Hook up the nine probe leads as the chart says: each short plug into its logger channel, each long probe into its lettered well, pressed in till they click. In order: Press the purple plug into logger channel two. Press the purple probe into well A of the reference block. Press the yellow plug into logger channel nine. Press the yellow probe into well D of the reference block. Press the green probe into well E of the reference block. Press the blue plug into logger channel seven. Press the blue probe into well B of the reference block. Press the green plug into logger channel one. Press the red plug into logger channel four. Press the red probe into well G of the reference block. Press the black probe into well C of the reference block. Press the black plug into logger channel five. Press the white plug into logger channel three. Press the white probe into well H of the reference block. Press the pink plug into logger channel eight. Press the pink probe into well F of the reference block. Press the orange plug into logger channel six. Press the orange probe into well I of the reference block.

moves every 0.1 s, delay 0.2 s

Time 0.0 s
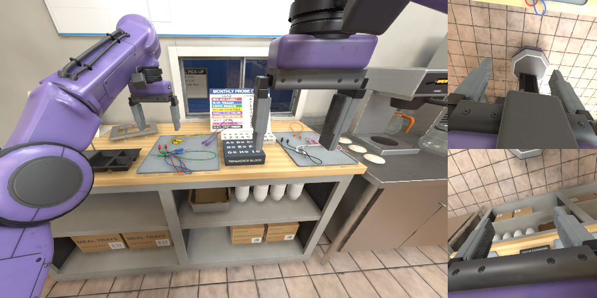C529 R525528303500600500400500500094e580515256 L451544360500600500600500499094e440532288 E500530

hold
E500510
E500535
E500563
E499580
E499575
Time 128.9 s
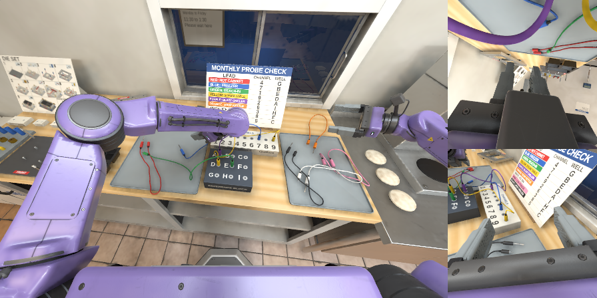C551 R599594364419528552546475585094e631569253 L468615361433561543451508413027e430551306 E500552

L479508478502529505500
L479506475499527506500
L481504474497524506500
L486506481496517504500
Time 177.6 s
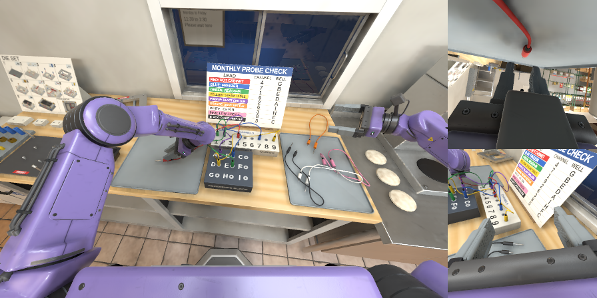C551 R599594364419528552546475585094e632569253 L433641352418557492510500400027e440553307 E500552

L500510500
hold
hold
hold
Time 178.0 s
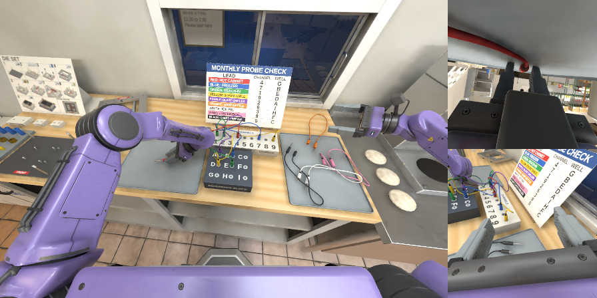C551 R599594364419528552546475585094e631569253 L433645352418557492510500401027e441556308 E500552

L500501500500500500473
hold
hold
hold
hold
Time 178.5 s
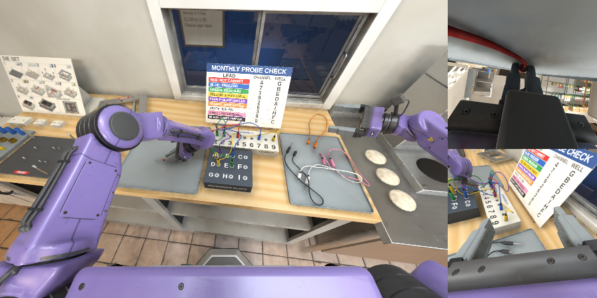C551 R599594364419528552546475585094e631569253 L433645352418557492510500401012e441556308 E500552

hold
L499497500e494499500
L500491500501501499500e494492498
L501477498505501498500e493477494
L505464496511502497500e491461487
L510455491519503495500e487448479
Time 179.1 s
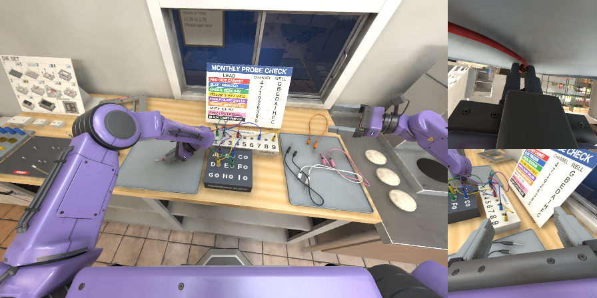C551 R599594364419528552546475585094e632569252 L433642352419558494509502400012e439553307 E500552

L516454487526504492500e486443472
L521455483529503488500e485443466
L525456481529502485500e485447462
L529458478528501482500e484452459
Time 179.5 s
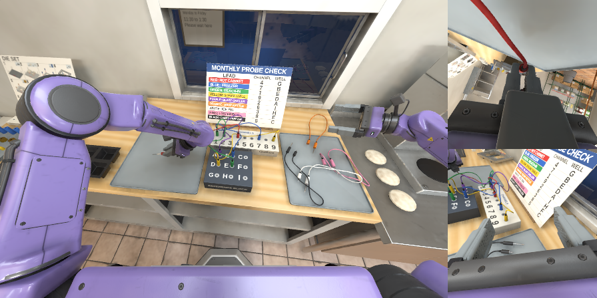C551 R599594364419528551546475585094e631569253 L438627348425564515506529405012e434534298 E500552

L533461476527499479500e484458458
L537464474526497476500e484465458
L540467473524495474500e485471459
L542472472521492471500e486477462
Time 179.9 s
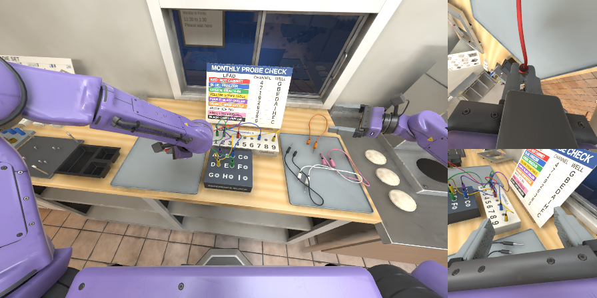C551 R599594364419528551546475585094e631569253 L450612340442571539517558420012e429518283 E500552

L544476472518490469500e487481466
L544482473516488467500e484490477
L545488475513486466500e479500493
L544495478511483464500e480506503
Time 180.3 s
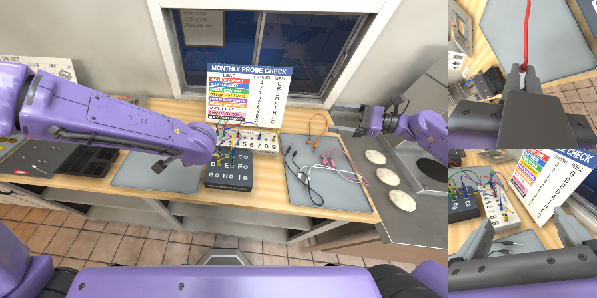C551 R599594364419528551546475585094e631569253 L465603330464577553548564439012e424511271 E500552

L543502481508481463500e490505505
L540512485506479463500e502502504
L538520489504478464500e511501506
L533529496502478465500e515503512
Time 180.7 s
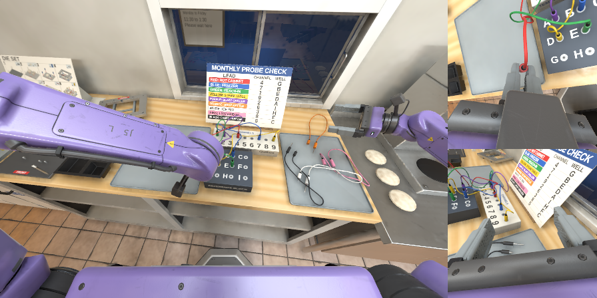C551 R599594364419528552546475585094e632569253 L481603323487581557583541461012e421512271 E500552

L527534503501479468500e518507518
L518533507500484476500
L509527508499490485500
L504517506499495493500
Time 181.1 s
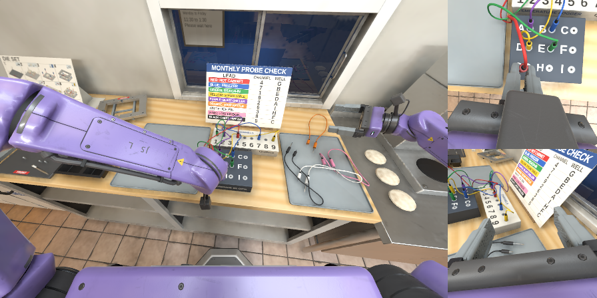C551 R599594364419528552546475585094e631569253 L491615323504581558599504487012e427513276 E500552

L501509504
L501504502
hold
L500501500
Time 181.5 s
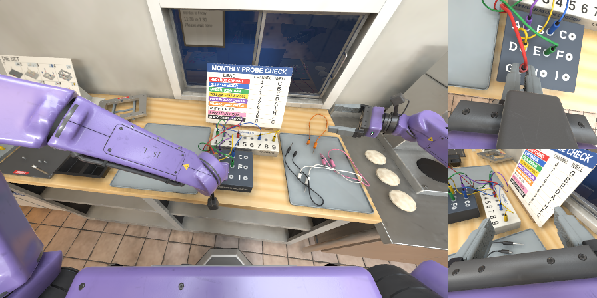C551 R599594364419528552546475585094e631569253 L492618324506582557599500490012e429515279 E500552

hold
hold
L499502500
L499505500
L500507500
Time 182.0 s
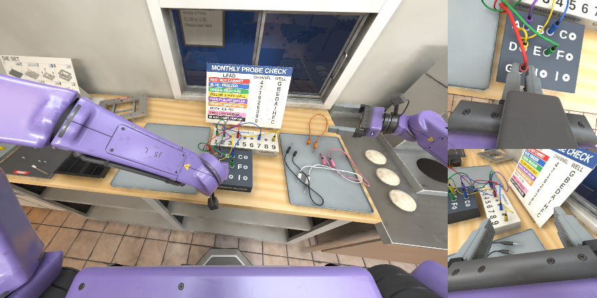C551 R599594364419528552546475585094e631569253 L492618324506582557599500490012e429515280 E500552

L500508500
L500508500
L500507500
L500505500
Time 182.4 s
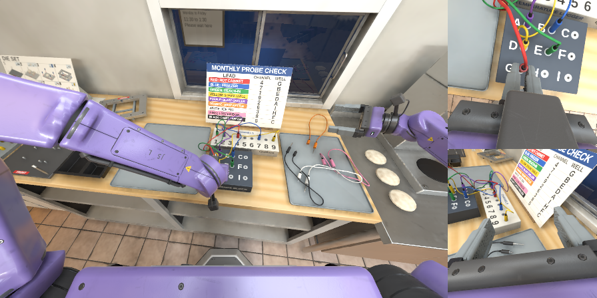C551 R599594364419528552546475585094e631569253 L491621324506582557599500490012e431516281 E500552

hold
hold
hold
L499508499
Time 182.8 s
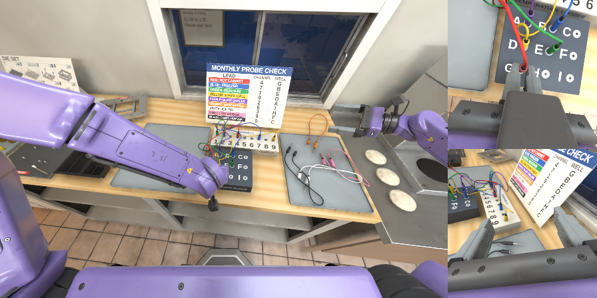C551 R599594364419528552546475585094e631569253 L492622324506582557599500490012e432517282 E500552

L499517499
L499523500e510512515
L499524500
L499522500
L499520500
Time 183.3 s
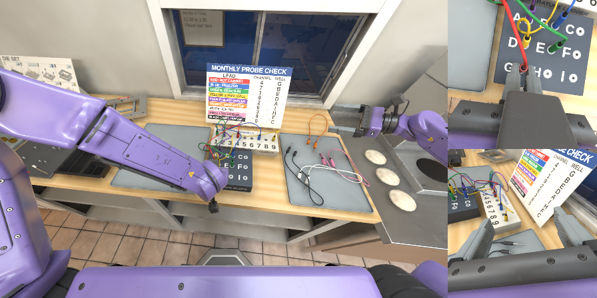C550 R599594364419528552546475585094e631569253 L492627325506581559599500490012e435519286 E500552

L499514500
L499510500
hold
hold
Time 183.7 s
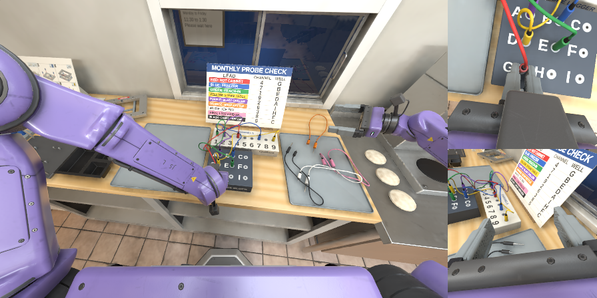C550 R599594364419528552546475585094e631569253 L492631325506580559599500490012e437521288 E500552

L499506500
L499503499497500500510
L499501499497500500509
L500498501
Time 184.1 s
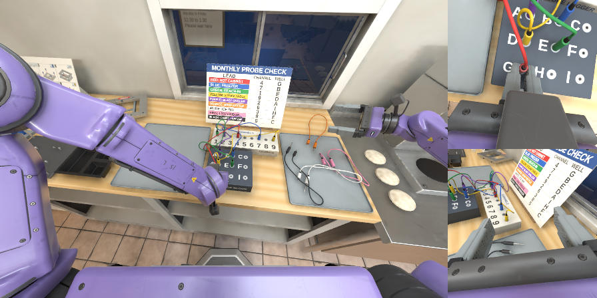C550 R599594364419528552546475585094e631569253 L492631325506580559599500490012e437521288 E500552

hold
hold
hold
hold
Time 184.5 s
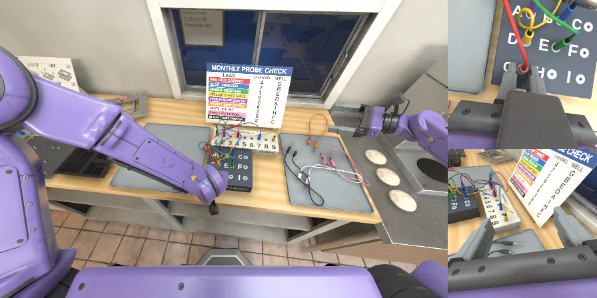C551 R599594364419528552546475585094e631569253 L492631324506582558599500490021e436521287 E500552

hold
L499500500
hold
hold
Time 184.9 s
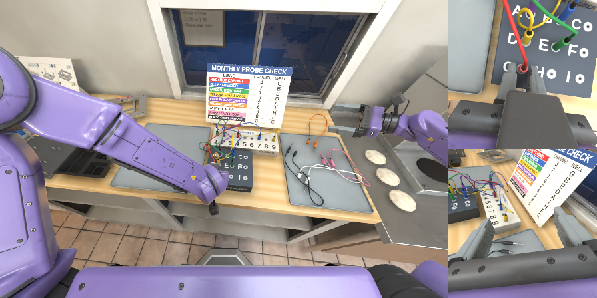C551 R599594364419528552546475585094e631569253 L492631324506582557599500490021e436521287 E500552

hold
L500500500
hold
R500500500502499498460 L500498498
R499499500505498493460 L499494496
R498499499510495486460 L499488491
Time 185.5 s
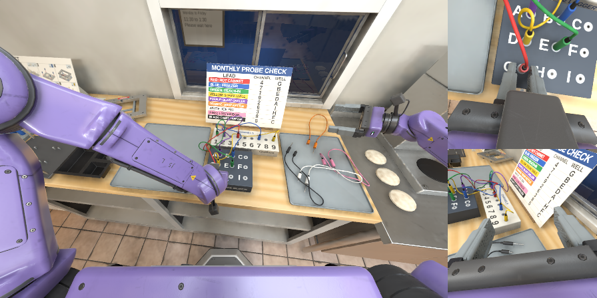C551 R599594364419528552546475585094e631569253 L491631324506582557599500490021e436520287 E500552

R496499498516491477471 L498480486
R493501497521487471500 L497473483498499498506
R491503497524483467500 L496467482493498495500e462489478
R489505496524481467500 L492464487486496490540e440499481
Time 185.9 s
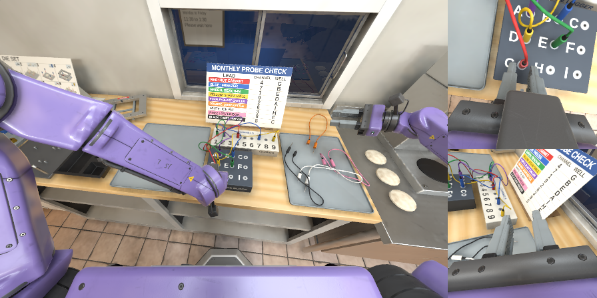C551 R598594363422537550532455583027e631568252 L491626321506582557599500490021e432516281 E500552

R488506496524479467500 L485462494479494486540e423512484
R486507496524478467500 L479462501475492483538e417525486
R485508496524476468500 L474465506474490482500e422536488
R486509496524475468500 L471469509473489482500
